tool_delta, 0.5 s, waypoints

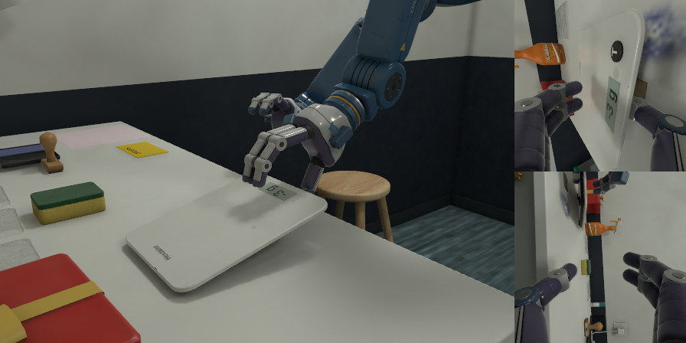R 2 187 848, -49 -2 -87, 1 -100 2, 56, tips 0 -38 146, 12 36 147, -12 36 146. L 12 210 572, -68 55 -48, 45 83 32, 43, tips 0 30 145, 12 -30 146, -12 -30 146. Camera 269, 0 30 95, 100 1 0

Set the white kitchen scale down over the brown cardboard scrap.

R500500500500500500501t500499500i500500500m500500500 L499523483490500500498t500498500i500501500m500501500
